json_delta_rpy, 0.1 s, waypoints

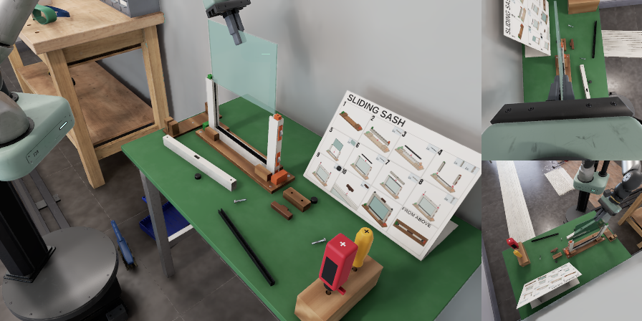R 667 219 382, 41 -35 -84, -65 -76 0, 4. Base. Camera 834 -702 742, -14 76 -63, 98 18 0

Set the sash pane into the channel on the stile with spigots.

{"arm": {"position": {"x": 0.8, "y": -1.3, "z": -5.5}, "rotation": {"roll": 0.2, "pitch": 0.4, "yaw": 0.0}, "grip": 0.00}, "base": {"forward": 0.2, "left": 0.0, "turn_left": 0.0}}
